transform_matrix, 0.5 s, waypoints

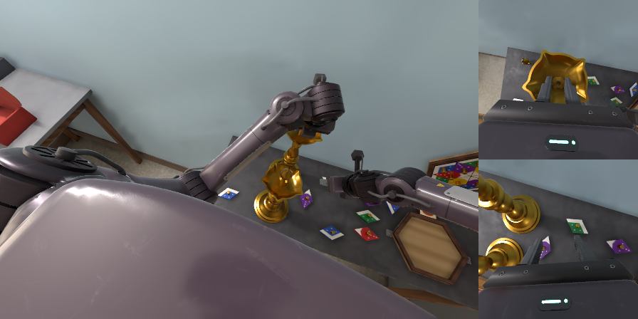R 514 -142 144, 40 22 -89, 48 -88 0, 60. L 545 24 313, 38 8 -92, 21 -98 0, 23. Base. Camera 116 27 816, 43 22 -88, 45 -89 0
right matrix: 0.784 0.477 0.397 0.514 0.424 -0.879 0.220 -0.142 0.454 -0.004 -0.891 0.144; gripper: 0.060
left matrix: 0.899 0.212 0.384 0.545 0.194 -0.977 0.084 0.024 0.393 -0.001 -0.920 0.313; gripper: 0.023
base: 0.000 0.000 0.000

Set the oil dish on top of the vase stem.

right matrix: 0.784 0.477 0.397 0.514 0.424 -0.879 0.219 -0.142 0.453 -0.003 -0.891 0.145
left matrix: 0.898 0.211 0.385 0.545 0.194 -0.978 0.082 0.024 0.394 0.001 -0.919 0.283; gripper: 0.000
